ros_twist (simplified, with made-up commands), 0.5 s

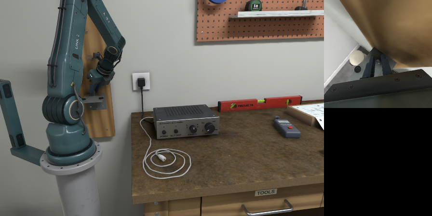R 333 221 1007, 7 64 -76, 99 -10 0, 19. Camera -396 -538 1271, 82 46 -34, 48 -88 -3

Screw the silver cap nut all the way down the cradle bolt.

twist: {linear: {x: -0.002, y: 0.001, z: 0.000}, angular: {x: 0.00, y: 0.00, z: -0.37}}
gripper: {position: 0.010}
